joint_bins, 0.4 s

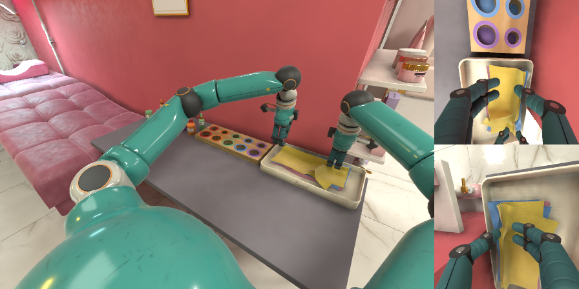R joints 128 54 -71 73 84 -90 -132, 689 -144 71, 28 0 -96, -96 0 -28, 18, tips 0 -18 145, 12 17 147, -12 17 146. L joints 137 42 -74 70 -90 95 57, 651 37 113, 25 0 -97, 97 0 25, 23, tips 0 21 146, 12 -19 147, -12 -20 147. Torso joints 253. Base. Camera 16 -157 503, 65 52 -55, 61 -79 -2

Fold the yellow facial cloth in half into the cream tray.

124 141 131 151 130 126 137 37 128 128 128 128 128 128 128 128 128 128 128 128 128 128 128 128 48 128 128 128 128 128 128 128 128 128 128 128 128 128
